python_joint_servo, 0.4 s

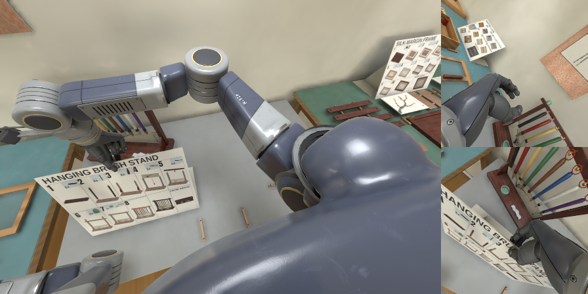R joints -12 96 -90 66 87 -91 88, 429 149 256, -46 10 -88, 87 -14 -47, 0, tips 15 38 124, 23 52 124, 6 51 125, -10 43 56, -22 42 50. L joints 34 27 30 95 64 -75 31, 510 462 339, 76 -65 -3, -65 -76 3, 22, tips 15 -29 124, 24 -65 125, 6 -65 125, -10 -41 66, -21 -39 60. Torso joints 566. Base. Head -30 57. Camera 94 -34 674, 46 -27 -84, -51 -86 0
right.servo_j([-0.209, 1.684, -1.569, 1.151, 1.511, -1.593, 1.532])
right.gripper.move(0.000)
right.move_thumb(0.015, 0.038, 0.124)
right.move_index(0.023, 0.052, 0.124)
right.move_middle(0.006, 0.051, 0.125)
right.move_ring(-0.010, 0.043, 0.056)
right.move_little(-0.022, 0.042, 0.050)
left.servo_j([0.592, 0.479, 0.523, 1.666, 1.115, -1.309, 0.536])
left.gripper.move(0.022)
left.move_thumb(0.015, -0.029, 0.124)
left.move_index(0.024, -0.065, 0.125)
left.move_middle(0.006, -0.065, 0.125)
left.move_ring(-0.010, -0.041, 0.066)
left.move_little(-0.021, -0.039, 0.060)
torso.move(0.566)
base.move(0.000, 0.000, 0.000)
head.move(-0.531, 1.001)

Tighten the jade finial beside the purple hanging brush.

right.servo_j([-0.201, 1.650, -1.558, 1.084, 1.529, -1.584, 1.461])
right.move_thumb(0.016, 0.051, 0.119)
right.move_index(0.022, 0.047, 0.122)
right.move_middle(0.006, 0.043, 0.121)
right.move_little(-0.021, 0.041, 0.051)
left.servo_j([0.591, 0.480, 0.522, 1.665, 1.114, -1.308, 0.536])
left.move_index(0.023, -0.065, 0.125)
